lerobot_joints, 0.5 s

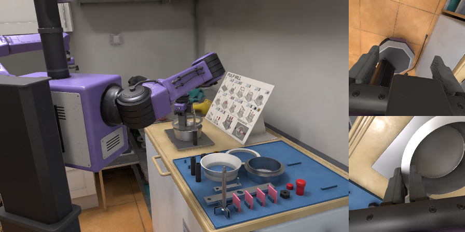R joints 108 31 57 82 86 81 -73, 576 -174 89, 2 1 -100, 100 6 2, 14. L joints 158 60 32 99 82 112 -148, 469 380 293, 0 0 -100, 70 -71 0, 94. Torso joints 688. Base. Camera -587 -645 567, 87 38 -32, 39 -92 -5
{"right_j1.pos": 107.8, "right_j2.pos": 30.8, "right_j3.pos": 56.6, "right_j4.pos": 82.4, "right_j5.pos": 86.4, "right_j6.pos": 80.6, "right_j7.pos": -72.8, "right_grip.pos": 14, "left_j1.pos": 157.8, "left_j2.pos": 59.9, "left_j3.pos": 31.7, "left_j4.pos": 99.4, "left_j5.pos": 81.8, "left_j6.pos": 111.5, "left_j7.pos": -147.9, "left_grip.pos": 100, "t1.pos": 688.1, "forward.pos": 0.0, "left.pos": 0.0, "turn_left.pos": 0.0}

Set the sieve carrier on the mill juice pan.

{"right_j1.pos": 107.6, "right_j2.pos": 30.4, "right_j3.pos": 56.6, "right_j4.pos": 81.8, "right_j5.pos": 86.8, "right_j6.pos": 81.0, "right_j7.pos": -73.8, "right_grip.pos": 27, "left_j1.pos": 157.8, "left_j2.pos": 59.9, "left_j3.pos": 31.7, "left_j4.pos": 99.3, "left_j5.pos": 81.8, "left_j6.pos": 111.5, "left_j7.pos": -147.9, "left_grip.pos": 100, "t1.pos": 688.0, "forward.pos": 0.0, "left.pos": 0.0, "turn_left.pos": 0.0}
